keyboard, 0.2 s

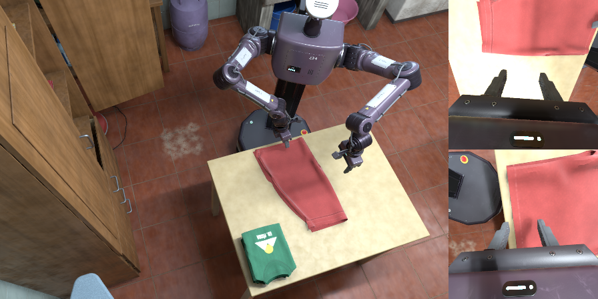R 362 1667 916, 28 96 -8, 29 -16 -94, 52. L 556 1443 685, -1 100 0, -30 0 95, 60. Base. Camera 2505, 3 89 46, 100 -3 0

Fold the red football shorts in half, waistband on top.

R> d1 f7
